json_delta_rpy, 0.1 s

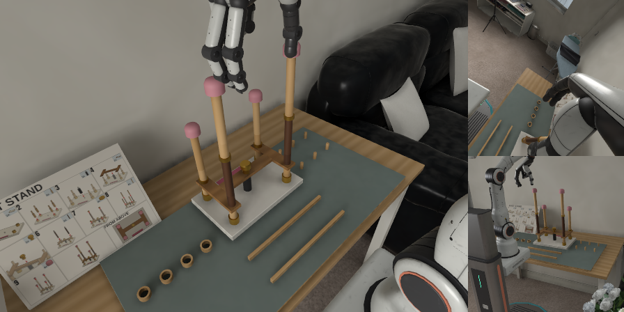R 411 30 589, -1 -12 -99, 5 99 -12, 100, tips 21 6 176, 34 127 178, 9 127 178, -14 57 93, -31 55 84. Base. Camera 84 351 781, 62 -45 -65, -65 -76 -9

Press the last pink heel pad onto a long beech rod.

{"arm": {"position": {"x": -7.5, "y": -0.2, "z": 0.1}}}
